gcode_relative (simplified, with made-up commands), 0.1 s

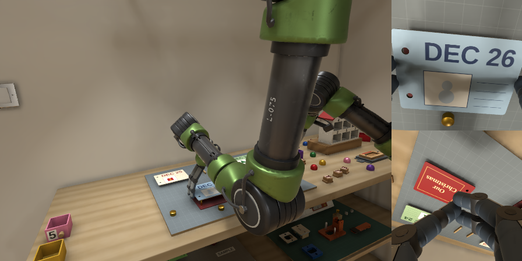R 403 -90 158, 35 14 -93, -58 81 -10, 0, tips 0 -4 144, 12 5 146, -12 5 146. L 480 188 40, 0 0 -100, 0 -100 0, 126, tips 0 73 145, 12 -71 146, -12 -71 146. Base. Camera -150 474 415, 90 -35 -24, -38 -92 -7

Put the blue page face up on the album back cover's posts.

T2 G91 G1 X-2.9 Y-0.2 Z-0.9 A0.0 B0.0 C0.0 S111.3
